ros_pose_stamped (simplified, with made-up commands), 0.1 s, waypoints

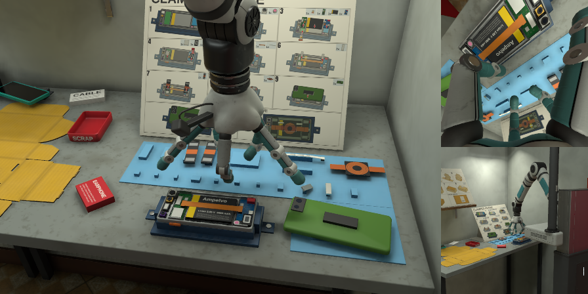R 587 -52 63, 0 -1 -100, 98 21 0, 58, tips 0 -37 139, 113 -37 129, 22 30 141, -22 30 139, -113 -37 129. Base. Camera 81 -281 485, 74 37 -57, 42 -91 -4
pose: {position: {x: 0.5869, y: -0.0523, z: 0.0625}, orientation: {x: 0.628, y: 0.778, z: -0.003, w: 0.001}}
gripper: {position: 0.0581}
thumb: {thumb_x: 0.0000, thumb_y: -0.0368, thumb_z: 0.1389}
index: {index_x: 0.1127, index_y: -0.0366, index_z: 0.1288}
middle: {middle_x: 0.0220, middle_y: 0.0305, middle_z: 0.1406}
ring: {ring_x: -0.0219, ring_y: 0.0296, ring_z: 0.1392}
little: {little_x: -0.1131, little_y: -0.0367, little_z: 0.1289}
base: {forward: 0.0000, left: 0.0000, turn_left: 0.000}

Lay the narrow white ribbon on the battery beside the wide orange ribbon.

pose: {position: {x: 0.6759, y: -0.1029, z: 0.0598}, orientation: {x: 0.632, y: 0.775, z: -0.001, w: 0.000}}
gripper: {position: 0.0240}
thumb: {thumb_x: 0.0000, thumb_y: -0.0238, thumb_z: 0.1324}
index: {index_x: 0.1128, index_y: -0.0366, index_z: 0.1287}
middle: {middle_x: 0.0091, middle_y: 0.0121, middle_z: 0.1328}
ring: {ring_x: -0.0116, ring_y: 0.0158, ring_z: 0.1329}
little: {little_x: -0.1127, little_y: -0.0365, little_z: 0.1292}
base: {forward: 0.0007, left: 0.0006, turn_left: 0.000}
